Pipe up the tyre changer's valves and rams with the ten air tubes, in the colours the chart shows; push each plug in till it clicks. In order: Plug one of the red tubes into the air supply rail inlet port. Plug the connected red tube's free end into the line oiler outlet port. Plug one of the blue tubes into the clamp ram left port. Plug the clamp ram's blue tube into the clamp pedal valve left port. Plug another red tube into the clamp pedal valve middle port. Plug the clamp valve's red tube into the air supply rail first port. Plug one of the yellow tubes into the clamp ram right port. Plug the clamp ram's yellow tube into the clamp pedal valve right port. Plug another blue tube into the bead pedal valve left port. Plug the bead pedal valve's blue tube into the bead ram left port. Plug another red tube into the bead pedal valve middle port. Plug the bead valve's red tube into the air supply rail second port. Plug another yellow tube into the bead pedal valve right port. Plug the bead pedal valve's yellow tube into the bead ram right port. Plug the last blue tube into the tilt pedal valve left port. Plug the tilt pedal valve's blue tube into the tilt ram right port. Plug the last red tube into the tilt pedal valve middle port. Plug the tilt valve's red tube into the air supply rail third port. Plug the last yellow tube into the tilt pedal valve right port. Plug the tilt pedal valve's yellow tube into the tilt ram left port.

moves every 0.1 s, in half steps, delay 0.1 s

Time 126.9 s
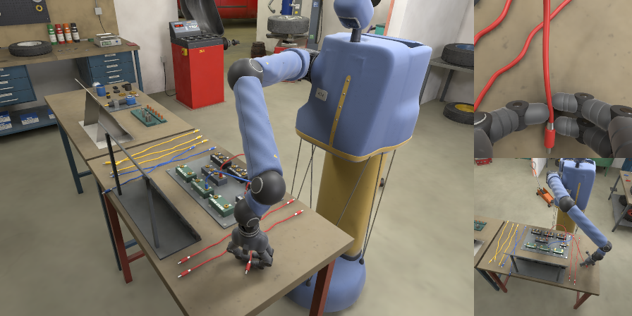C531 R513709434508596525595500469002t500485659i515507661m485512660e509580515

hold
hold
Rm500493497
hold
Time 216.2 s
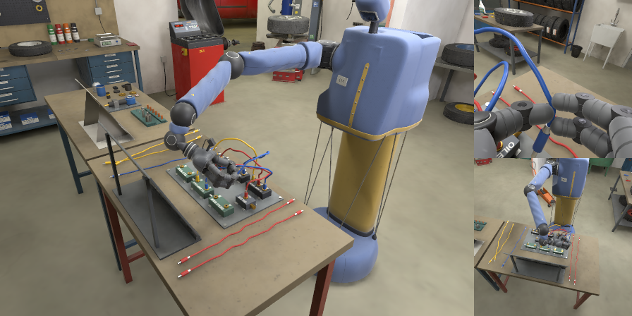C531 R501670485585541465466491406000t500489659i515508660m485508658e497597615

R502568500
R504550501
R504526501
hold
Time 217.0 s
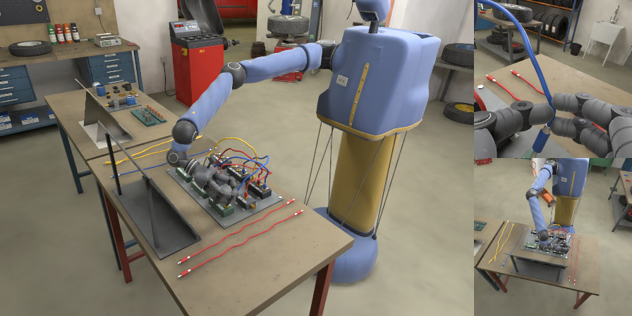C531 R501684485584541464465490407000t500489659i515508660m485508658e499608612

hold
hold
hold
hold
R492502500
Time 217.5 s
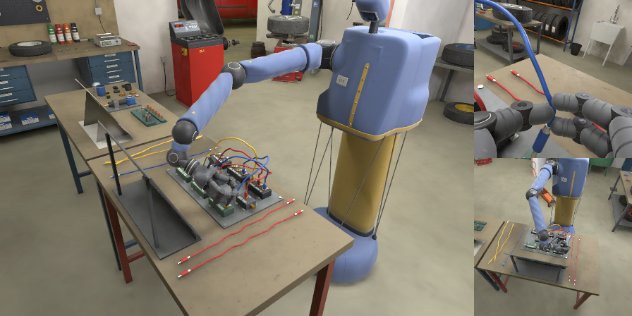C531 R501684485584541464465490407000t500489659i515508660m485508658e499608612

R482508500e515510476
R487510499
R500508500
hold
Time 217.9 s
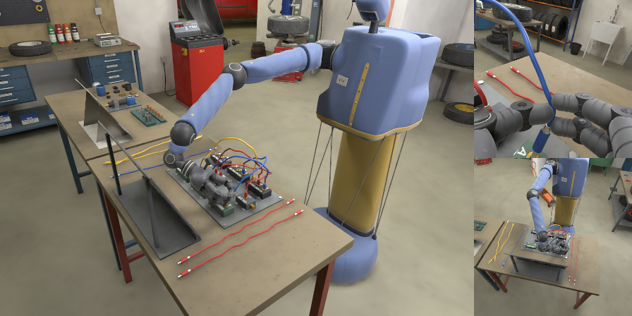C531 R498686485584541464465491407000t500489659i515508660m485508658e500609610

R504500501
hold
hold
hold
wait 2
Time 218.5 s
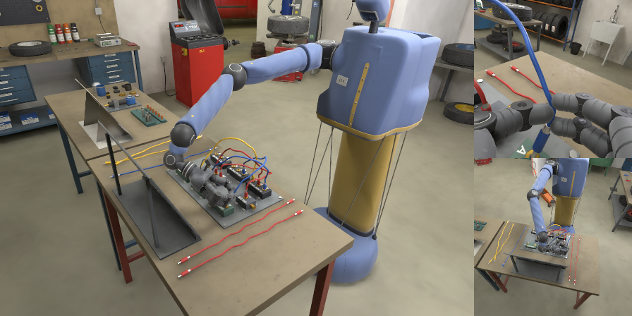C531 R498687485584541464465490407000t500489659i515508660m485508658e500609610

R506498500
hold
R504498501
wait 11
R504500501
R506504500
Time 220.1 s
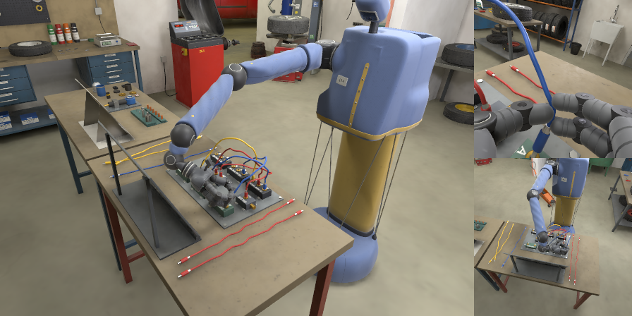C531 R498687485584541464465490407000t500489659i515508660m485508658e500609610

R506506500
R506504499
R506506499
R506508500
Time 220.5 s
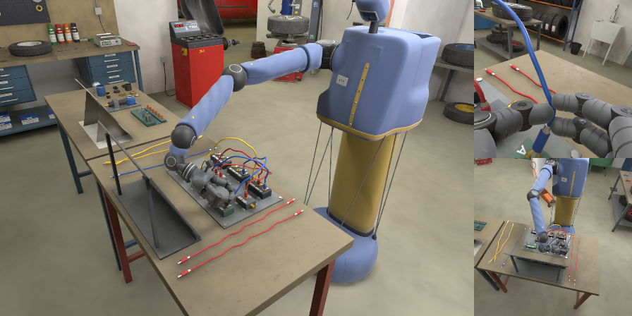C531 R499688485584541464465490407000t500489659i515508660m485508658e500610609

R501506506
R496500509
R490494517
R483490525
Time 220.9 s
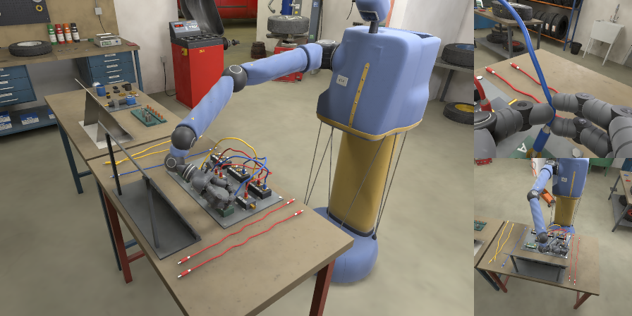C531 R498689486584541464465490407000t500489659i515508660m485508658e500611610

R478488528m500489493
R480490526
R489496515
R500500506
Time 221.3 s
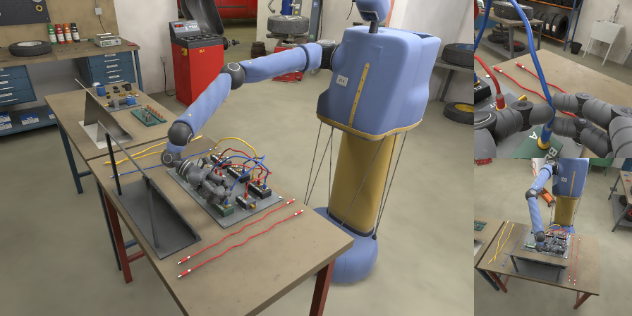C531 R494688491584541464465490407000t500489659i515508660m485508659e498609613

hold
R504500501
hold
hold
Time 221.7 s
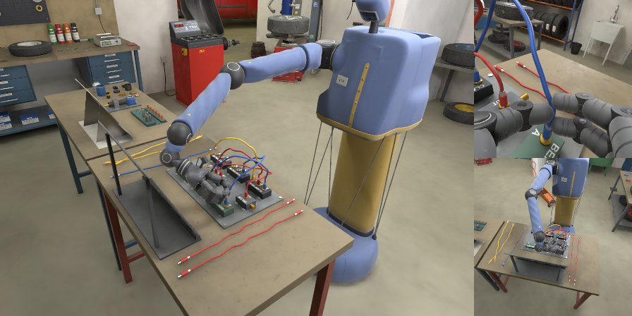C531 R494688491584540464465490407000t500489659i515508660m485508659e498609614

R503506503
R503512505
R503516505
R503518503
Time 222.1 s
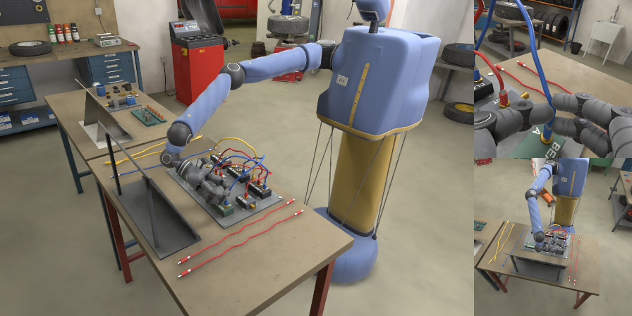C531 R494689491584540464465490407000t500489659i515508660m485509659e498609614

R503520503
R501518504
hold
hold
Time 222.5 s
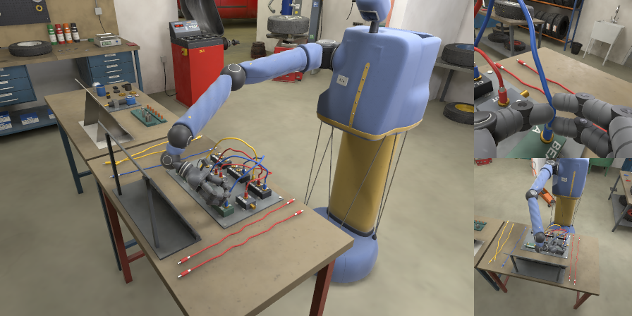C531 R494690491584540464466490407000t500490659i515508660m485509659e498611613

R501512506t500517487i500483491m500490493
R501508506t500507493i500493495m500497497
R501504506t500495498i500506499m500505500
R499500504t500491500i500510501m500508502
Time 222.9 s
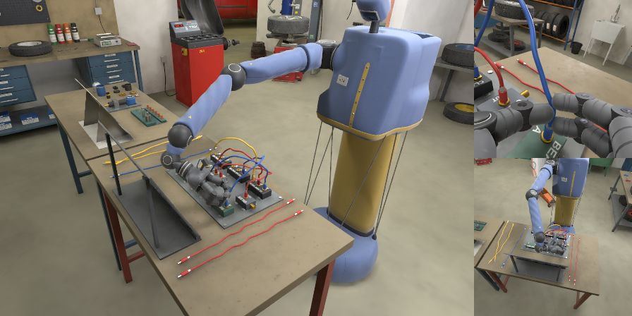C531 R494690491584541464466490407000t500490659i515508660m485510659e498610613

R493494506t500490501i500512502m500508502
R489484507i500510502
R488476509t500498500i500504500m500502500
R486472512i500500499
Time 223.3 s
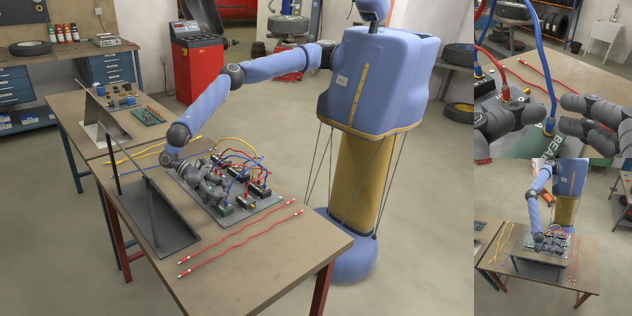C531 R492690493584541464465491407016t500480659i515518660m485518660e498610614

R491462515t500501500i500498500
R496452516
R499464511i500499500
hold
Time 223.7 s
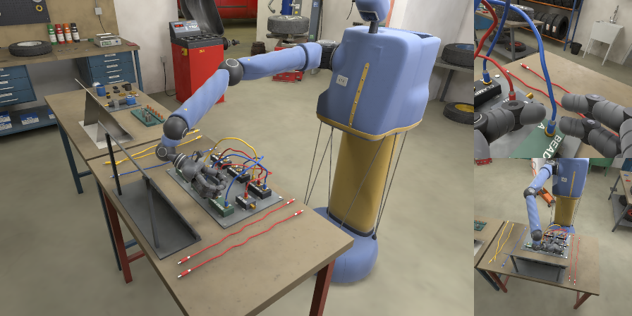C531 R489682495584541464465490407016t500480659i515518660m485518660e496605617

hold
hold
hold
R481464513499498511500
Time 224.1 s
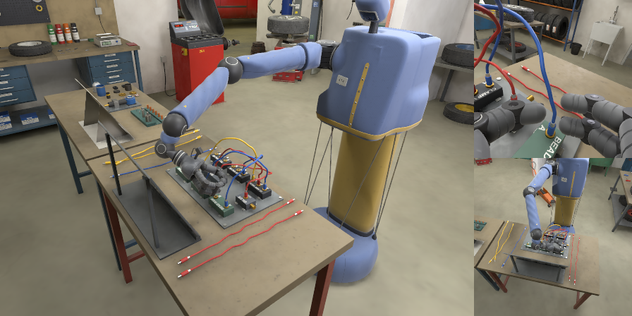C531 R489681495584541464465491407015t500480659i515518660m485518660e495604617

R458430523497496521500
R447396526493492529500
R452384524490486533500
R467372516481478538500
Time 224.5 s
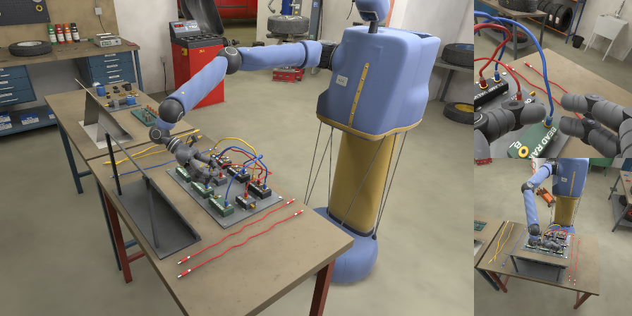C531 R482672498581548465468485406015t500480659i515518660m485518660e494590620

R488376509472468538500
R517400502463458542500
R547430497456450546500
R565458494453444545500
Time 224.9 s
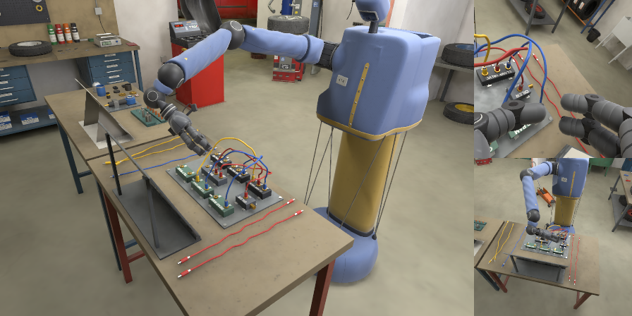C531 R477644501570565470499459409015t500480659i515518660m485518660e497564624

R570474493455440544500
R574486490459438543500
R578492489461436543500
R580498488463432540500
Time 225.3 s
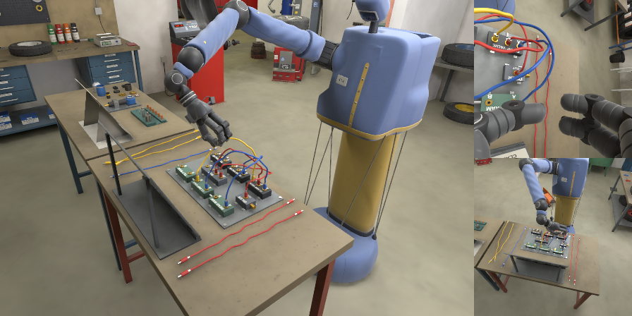C531 R490638500559577475552441438015t500480659i515518660m485518660e503544628

R580500490465430540500e548440476
R582504490468430537500e541456473
R582504490472428536500e536470472
R582506490474426535500e535476468
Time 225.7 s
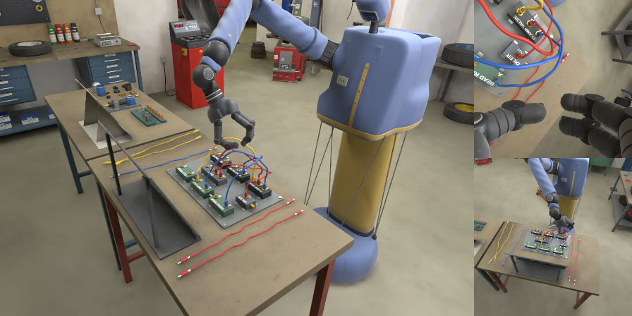C531 R506639498547586480587451491015t500480659i515518660m485518660e513530625

R582506490476424535500e535480467
R584506489480422534500e542478461
R584506489482420533500e551472456
R582508490485420532500e562466450
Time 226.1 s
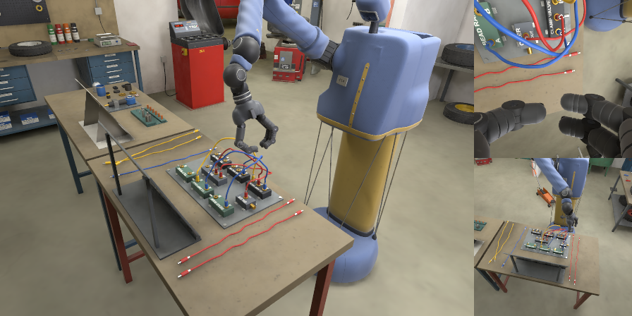C531 R523641496533593486585477548015t500480659i515518660m485518660e521523619

R582510490489420530500e563472447
R580516488492418527500e570474443
R576526489494416526500e568484442
R576536489496416524500e564494441
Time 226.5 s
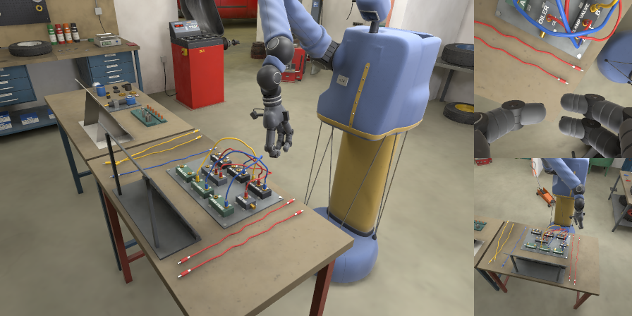C531 R540644494518598492544499590015t500480659i515518660m485518660e535516609

R572548490499416521500e555508439
R564564492500418518500e532534438
R556580492502422516500e503562439
R538592495501434512500e488574445
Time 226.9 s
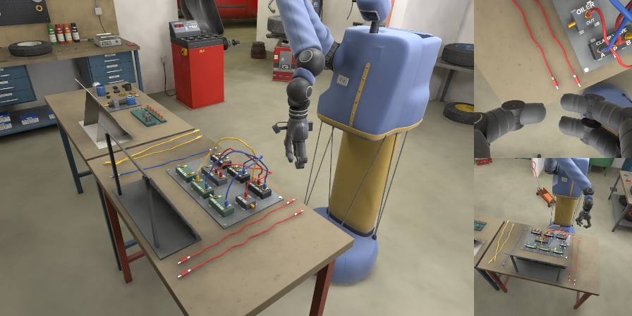C531 R554655492505600498482503598015t500480659i515518660m485518660e546517597

R524594496502450508500e478576454
R513582501501466504500e471572468
R507564502500478500500e466568480
R502532501500490500500e475546490
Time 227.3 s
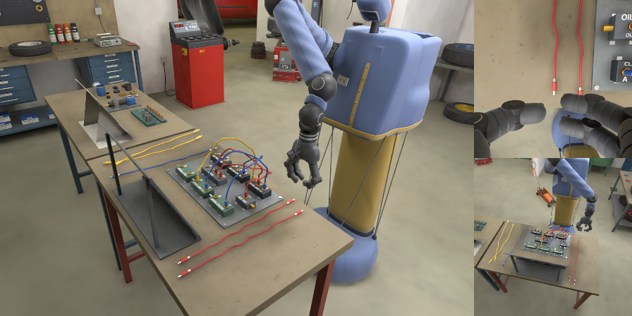C531 R560675491500600500445500584015t500480659i515518660m485518660e542532588

R502508501
R502496501498500500500
hold
hold
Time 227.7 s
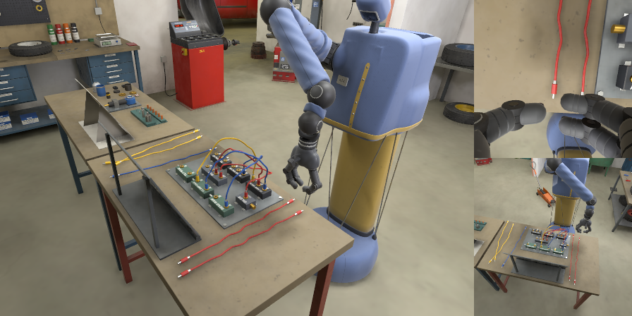C531 R560679491500600500441500581015t500480659i515518660m485518660e539537587

hold
hold
R502498500
R500498500
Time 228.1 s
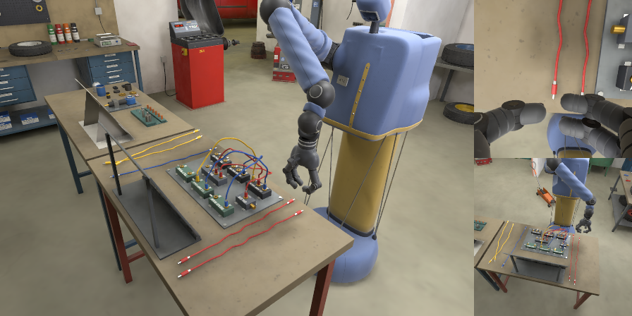C531 R560679491500600500441500581015t500480659i515518660m485518660e539537587

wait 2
R502498500
hold
R498516499
R491546496
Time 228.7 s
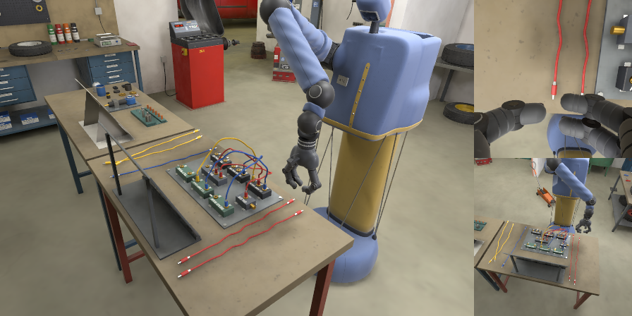C531 R559679491500600500441500581015t500480659i515518660m485518660e539537587

R485574491500502500500e479572474
R483590490500504500500e467594475
R484588492e474586478
R488574495e483572482
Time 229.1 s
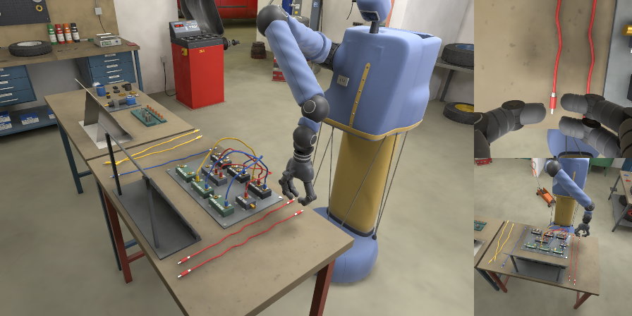C531 R556693490500600500442500582015t500480659i515518660m485518660e535550583

R495554497e481568488
R498542500e478562495
R498532500
R500526502
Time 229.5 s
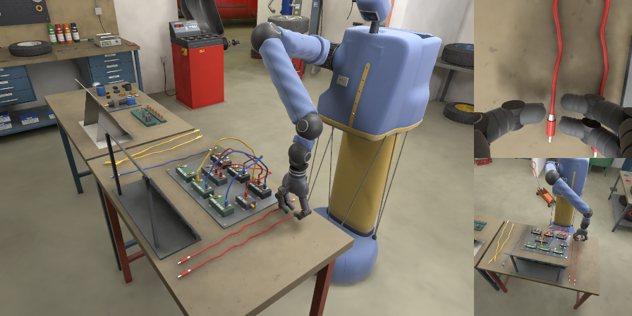C531 R554707489500600500443500582015t500480659i515518660m485518660e530563581

R502516501
hold
R502502500
R502502500500502500500
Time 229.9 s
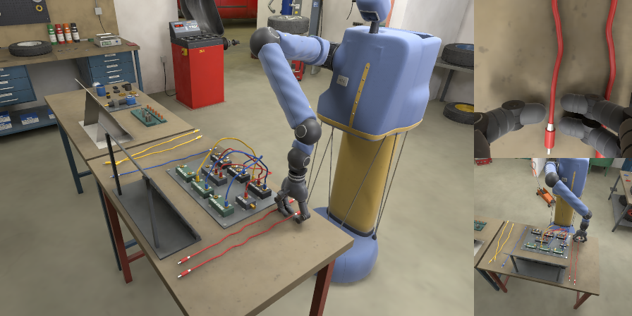C531 R554711489500600500443500582015t500480658i515518660m485518660e530566581

Rm500500501
hold
Rt500504501i500496501m500496501
hold
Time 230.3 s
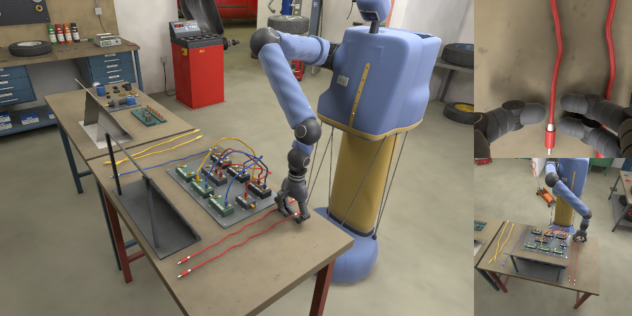C531 R554711489500600500443500582015t500481658i515518660m485518660e530567581

Rt500504500i500495500m500495500
Rt500504500i500495500m500495500
Rt500504500i500495500m500495500
Ri500495500m500496500
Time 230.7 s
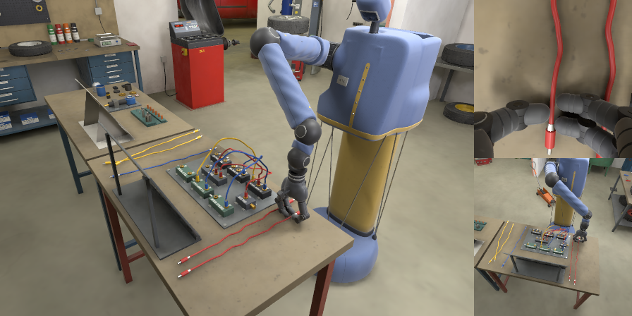C531 R554711489500600500443500582004t500486658i515512660m485512660e530567581

Rt500504500i500495500m500500501
Rt500504500i500495500m500501500
Rt500499500i500495500
Ri500494500
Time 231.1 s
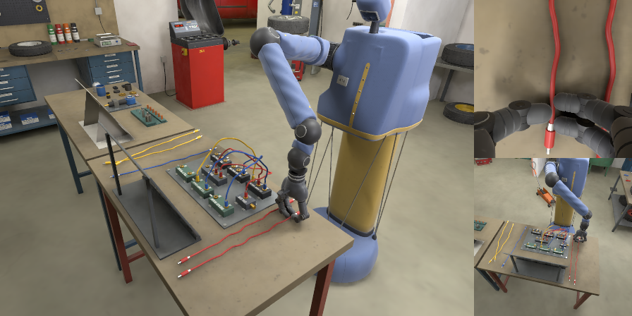C531 R554711489500600500443500582001t500487659i515510661m485512660e530566581

Rt500499499
Ri500499500
Rt500509495i500495496m500494497
Rt500516490i500489492m500488493
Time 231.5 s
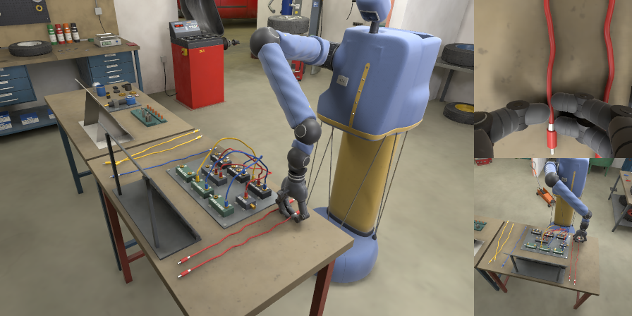C531 R554711489500600500443500582002t500485659i515507660m485512660e530566581

Rt500521486i500484489m500484490
Ri500484491m500485492
Rt500518488i500484491
Rt500518488
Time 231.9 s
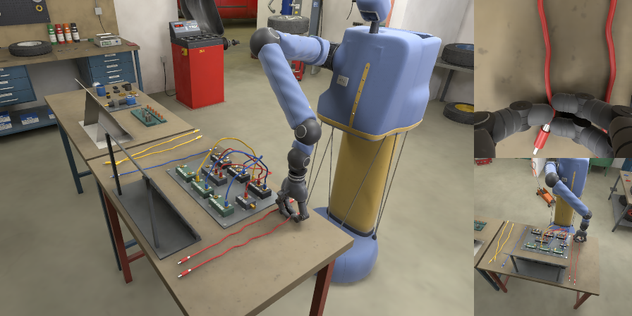C531 R554711489500600500443500582000t500489657i515507659m485507657e530567581

Ri500483490
Rt500519487
hold
R502498501
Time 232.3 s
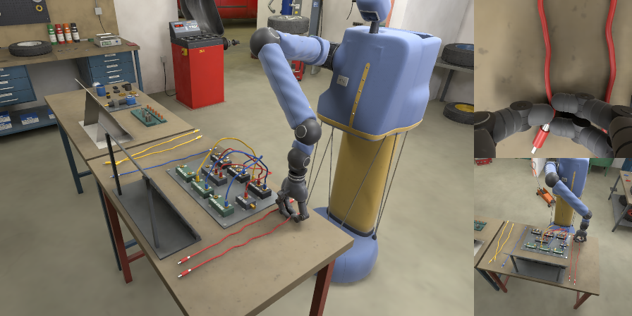C531 R554711489500600500443500582000t500489658i515507659m485507658e530567581

R502490501m500488493
R502480501
R502464501i500482490
R502448501
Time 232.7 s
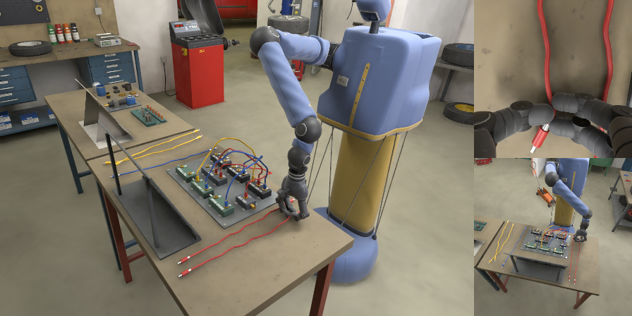C531 R554709489500600500443500582000t500489658i515508660m485506658e530565581

R502450501t500519487
R504474499
R504494499
Ri500481489m500487492
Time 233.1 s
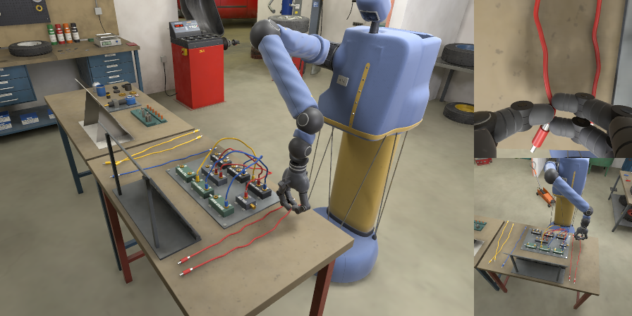C531 R554701489500600500443500582000t500490658i515508660m485507658e530560583

Rt500519486
hold
hold
R509464502499498502500
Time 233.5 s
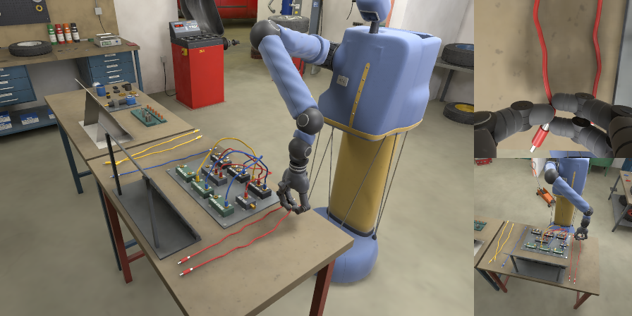C531 R554701489500600500443500582000t500490658i515507661m485506658e530560583

R517428502497496503500
R528396503493494506500
R536382505491494506500
R541374506489492507500e518414533
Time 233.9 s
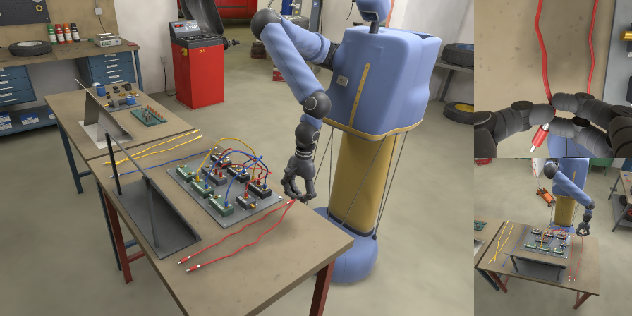C531 R558685489497600496441502580000t500490658i515507661m485506658e531551586

R547374505487490507500e523412535
R550376504488490509500
R553380505486490512500
R555380505486488512500
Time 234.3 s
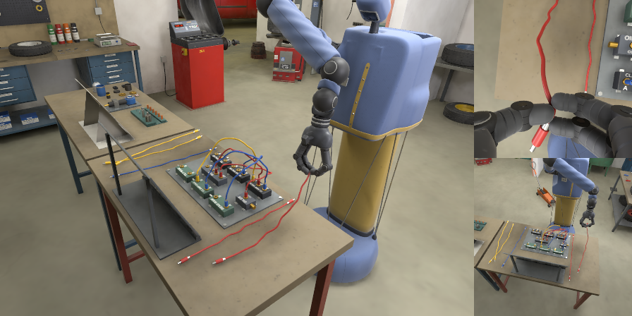C531 R567658490491599486435505576000t500490658i515507661m485506658e536531595

R555380507484488512500
R554378509485488514500e540420544
R548380517483488515500e539420550
R519390534480484519500
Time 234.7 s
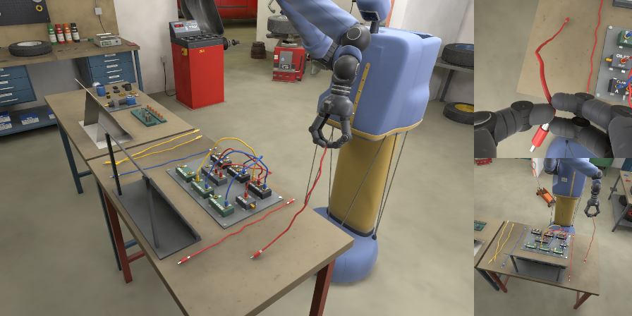C531 R578632491483595473428507569000t500490658i515507661m485506658e544513604

R483412554477482524500
R441460568479484522500
R409508572482488517500e436496590
R395540567487492514500
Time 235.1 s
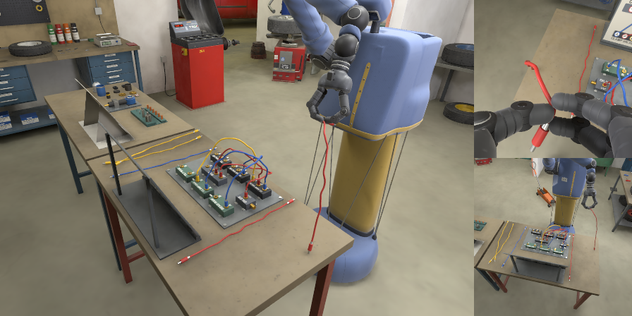C531 R574617501474587457420505560000t500490658i515507661m485506658e543499622

R396550563491494513500
R402554562493494512500
R404550561491494513500e423542573
R402550564491494513500e423546579
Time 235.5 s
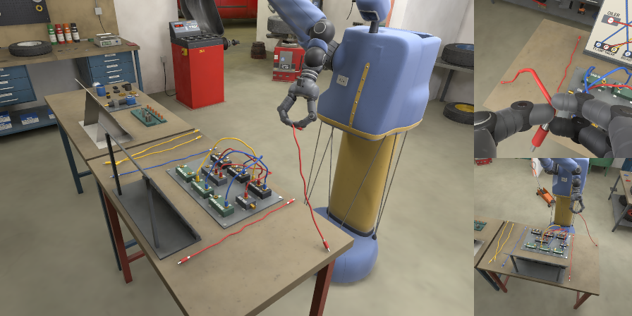C531 R548629516468579448416502554000t500490658i515507661m485506658e527505638

R401550564491494513500e422554583
R400552562491494513500e419566588
R400554560491494513500e421574596
R402554560491496513500e424582601
